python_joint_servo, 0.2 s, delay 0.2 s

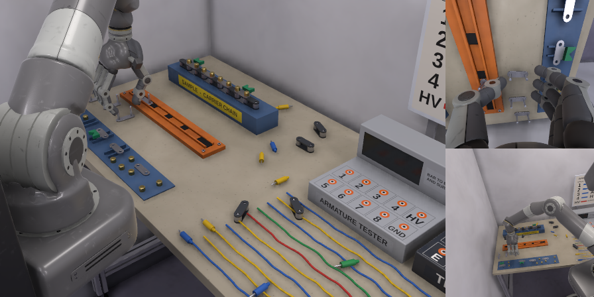R joints -24 54 21 75 -34 67 -133, 570 408 857, -9 3 -100, -94 33 10, 54, tips 0 -39 176, 30 37 178, 0 38 178, -30 37 178. Torso joints 748. Camera -289 -621 1557, 65 52 -55, 61 -79 -3
arm.servo_j([-0.415, 0.950, 0.375, 1.305, -0.586, 1.167, -2.316])
arm.gripper.move(0.054)
arm.move_thumb(0.000, -0.039, 0.176)
arm.move_index(0.030, 0.037, 0.178)
arm.move_middle(0.000, 0.038, 0.178)
arm.move_ring(-0.030, 0.037, 0.178)
torso.move(0.748)

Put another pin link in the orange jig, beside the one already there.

arm.servo_j([-0.415, 0.965, 0.373, 1.304, -0.585, 1.149, -2.309])
arm.gripper.move(0.033)
arm.move_thumb(0.000, -0.028, 0.176)
arm.move_index(0.030, 0.026, 0.178)
arm.move_middle(0.000, 0.026, 0.178)
arm.move_ring(-0.030, 0.026, 0.178)
